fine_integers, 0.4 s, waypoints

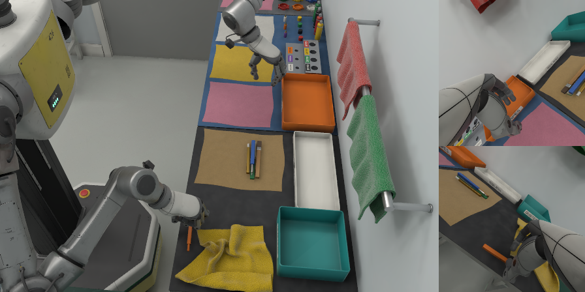R 480 -209 35, 0 0 -100, 100 3 0, 9, tips 17 33 122, 18 68 124, 7 47 80, -11 44 71. L 679 271 153, 0 0 -100, -96 28 0, 44, tips 14 -20 134, 25 -81 135, 6 -81 135, -11 -82 131. Base. Camera 608 -766 1036, -5 64 -77, 100 7 0
47974,-20947,3542,21879,22530,75,862,1674,3280,12234,1837,6840,12372,699,4685,7982,-1068,4372,7119,67921,27122,15282,18890,-25101,-45,4449,1363,-2022,13363,2475,-8088,13521,633,-8094,13508,-1120,-8212,13135,0,0,0

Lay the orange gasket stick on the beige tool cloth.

47863,-20946,214,21790,22625,11,879,1645,3316,12233,1839,6927,12355,694,4697,7942,-1066,4371,7128,67893,27094,15319,18890,-25102,-38,4454,1409,-2005,13367,2472,-8094,13519,635,-8088,13512,-1125,-8143,13131,-2,-7,-4
